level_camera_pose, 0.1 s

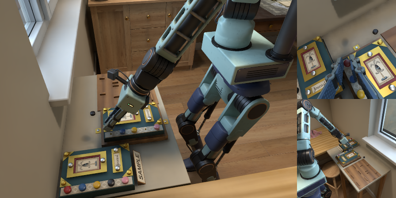R -129 546 521, -54 84 4, 8 0 100, 18. Base. Camera 632, 0 65 76, 100 0 0
R468637380446584504508500600018 B500500500

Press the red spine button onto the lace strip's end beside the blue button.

R469639379446584504507500600000
